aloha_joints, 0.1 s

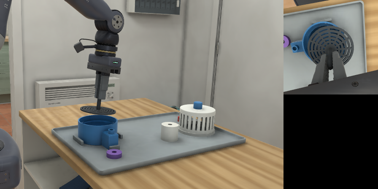R joints -11 28 93 0 65 2, 442 75 140, -12 -2 -99, -15 99 0, 11. Torso joints 533. Base. Camera -19 -859 369, 54 82 -21, 84 -54 4
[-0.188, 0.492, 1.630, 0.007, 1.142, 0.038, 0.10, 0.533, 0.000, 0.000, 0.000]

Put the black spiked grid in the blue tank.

[-0.187, 0.475, 1.658, 0.010, 1.136, 0.035, 0.00, 0.533, 0.000, 0.000, 0.000]
